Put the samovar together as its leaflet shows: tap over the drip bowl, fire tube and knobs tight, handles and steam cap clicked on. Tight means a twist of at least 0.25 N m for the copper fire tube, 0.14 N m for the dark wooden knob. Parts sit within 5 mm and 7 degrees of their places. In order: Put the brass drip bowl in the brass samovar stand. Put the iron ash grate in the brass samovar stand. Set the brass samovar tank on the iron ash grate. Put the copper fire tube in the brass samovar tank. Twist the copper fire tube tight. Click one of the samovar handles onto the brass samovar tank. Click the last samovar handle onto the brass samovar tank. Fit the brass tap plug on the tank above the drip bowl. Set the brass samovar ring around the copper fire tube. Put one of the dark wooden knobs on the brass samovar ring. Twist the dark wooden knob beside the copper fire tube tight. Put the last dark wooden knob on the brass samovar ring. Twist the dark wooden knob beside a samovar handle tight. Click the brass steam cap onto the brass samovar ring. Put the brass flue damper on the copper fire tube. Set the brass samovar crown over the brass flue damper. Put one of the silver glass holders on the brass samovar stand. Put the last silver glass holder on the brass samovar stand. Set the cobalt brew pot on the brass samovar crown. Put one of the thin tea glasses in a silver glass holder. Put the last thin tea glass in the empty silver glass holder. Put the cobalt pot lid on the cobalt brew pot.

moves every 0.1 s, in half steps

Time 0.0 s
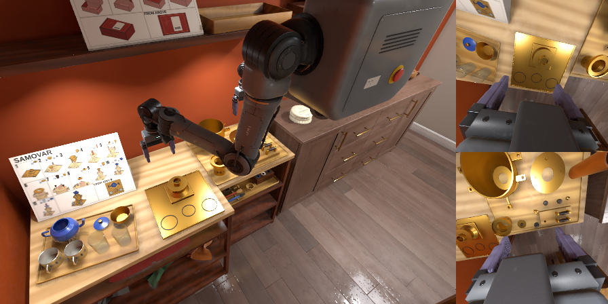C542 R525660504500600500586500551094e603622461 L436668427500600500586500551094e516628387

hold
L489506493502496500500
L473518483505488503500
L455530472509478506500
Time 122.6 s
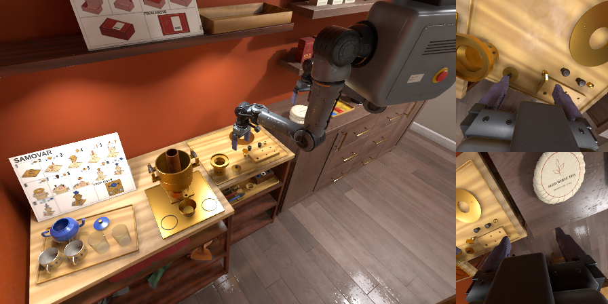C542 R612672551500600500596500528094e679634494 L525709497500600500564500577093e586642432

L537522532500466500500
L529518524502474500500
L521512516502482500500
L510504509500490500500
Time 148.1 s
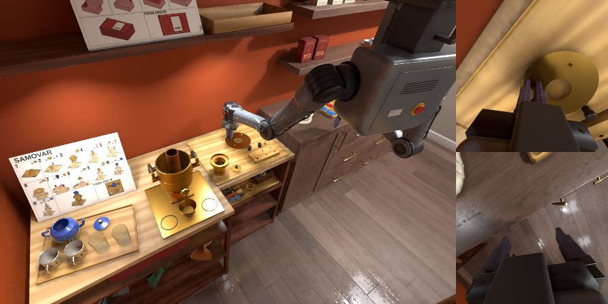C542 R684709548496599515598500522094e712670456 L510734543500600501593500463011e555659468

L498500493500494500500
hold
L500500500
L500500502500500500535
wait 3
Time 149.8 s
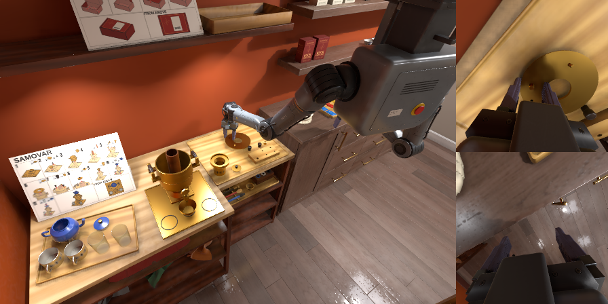C542 R684709548496599515598500522094e712670456 L510734543503600500593498463045e555659468

L489494503488504474500
L490500506490504475500
L495506505492502482500
L500508498494502490500
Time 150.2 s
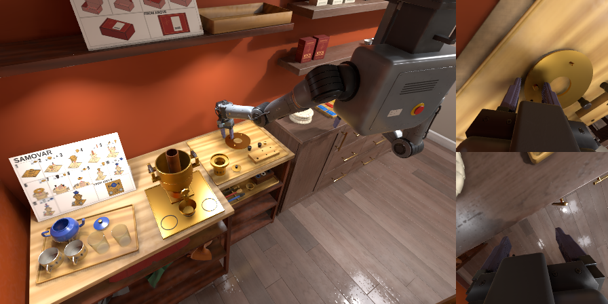C542 R684709548496599515598500522094e712670456 L508734543519598492590480463046e547647479

hold
L500502500500500500500
hold
hold
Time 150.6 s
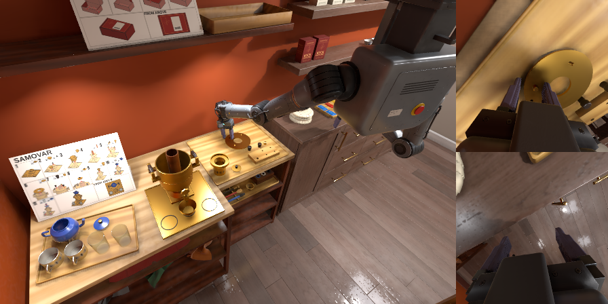C542 R684709548496599515598500522094e712670456 L508734543519598492590479462046e545646480

L500498500500500500474
hold
hold
hold
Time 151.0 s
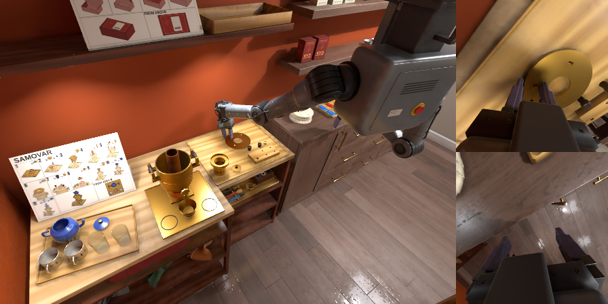C542 R684709548496599515598500522094e712670456 L508734543519598492590479462030e545646480

hold
hold
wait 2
R500496500 L500498500
R500488500e500488500 L500490500e500488500
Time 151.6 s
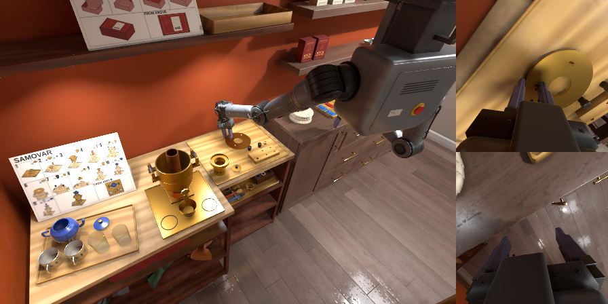C542 R684709548496599515598500522094e713670456 L508734543519598492590479462030e546646480

R500476500e500474500 L500476500e500474502
R500464502e500464500 L498460501e498462501
R500456502e501460502 L498448501e500464498
R500450500e505460503 L498444500e503466497
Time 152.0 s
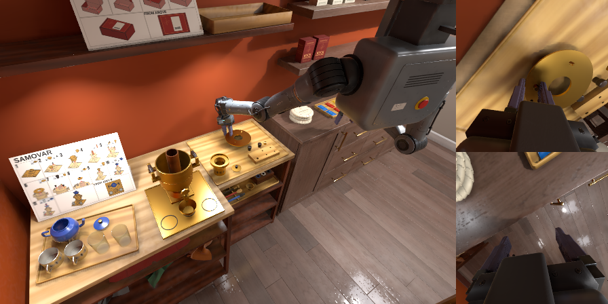C542 R684701548496599515598500522094e713663456 L507726543518598492590480462030e546640480

R500454500e503460503 L502452500e502462499
R500458500e500460500 L502458500e500458502
R498460500e498460500 L500458500e498458501
R498464500e498460500 L498460500e498456501
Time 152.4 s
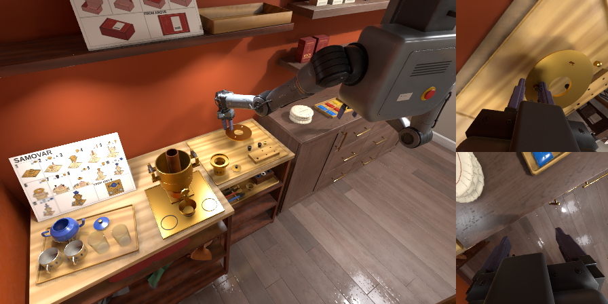C542 R684691548496599515598500522094e713654456 L508716543519598492590480462030e547632479

R500464500e498460500 L500462500e497456503
R500460500e500460500 L501458502e498458501
R500460502e500460500 L500458500e500460502
R500462502e500460500 L500460500499500498500e498458501
